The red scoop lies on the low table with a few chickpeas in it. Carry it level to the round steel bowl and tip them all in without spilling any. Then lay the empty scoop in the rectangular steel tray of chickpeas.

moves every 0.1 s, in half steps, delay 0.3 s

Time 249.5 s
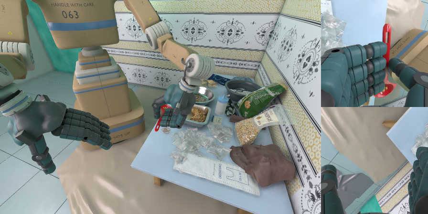C536 R434590320534594506586466537157t500404681i543593684m514593684r486593684l457593684e367538386 L503603368462592513412460524006t500543681i543511666m514511666r486511666l457511666e495530436

hold
hold
L497494505
hold
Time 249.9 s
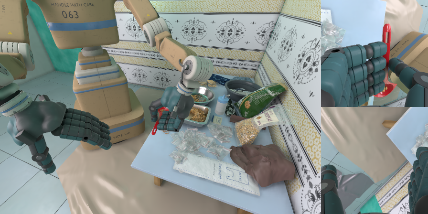C536 R434590320535594506586466537157t500404681i543593684m514593684r486593684l457593684e366538386 L501603365462592512411460524006t500543681i543511666m514511666r486511666l457511666e494528433

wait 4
L497496505
R498504503 L497504505e500490486
R498518503e506514494 L497516505e501508487
R498536503e504534493 L497530505e502532489
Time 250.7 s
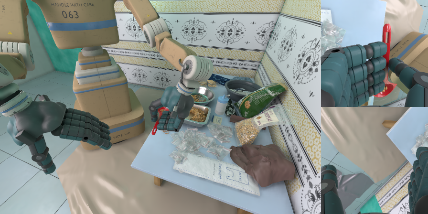C536 R434590320535594506586466537157t500404681i543593684m514593684r486593684l457593684e366538386 L501603365462592512411460524006t500543681i543511666m514511666r486511666l457511666e494528434

R498546503e505544492 L497542505502500501500e504544490
R498552503e503548492 L497550505e503546488
R499548502500500500500e504546490 L498546503e504546490
R499540502e504544490 L498540503e504550493
